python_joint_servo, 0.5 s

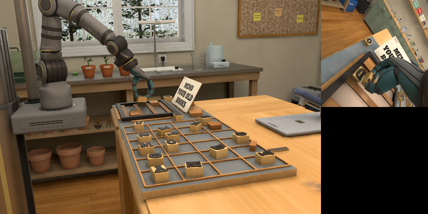R joints 62 3 30 126 23 24 -53, 406 -177 71, -11 -13 -98, 99 0 -11, 29, tips 13 19 104, 18 60 105, 3 60 105. Torso joints 533. Base. Camera 222 -1319 297, 21 95 -23, 97 -23 -4
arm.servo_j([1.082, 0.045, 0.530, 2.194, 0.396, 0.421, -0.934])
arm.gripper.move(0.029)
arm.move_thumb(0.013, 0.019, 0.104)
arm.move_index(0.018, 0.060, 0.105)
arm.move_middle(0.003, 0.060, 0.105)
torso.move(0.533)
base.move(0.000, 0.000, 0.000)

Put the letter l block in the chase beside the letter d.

arm.servo_j([1.076, 0.097, 0.531, 2.207, 0.392, 0.360, -0.947])
arm.gripper.move(0.014)
arm.move_thumb(0.013, 0.031, 0.101)
arm.move_index(0.017, 0.052, 0.103)
arm.move_middle(0.003, 0.055, 0.103)
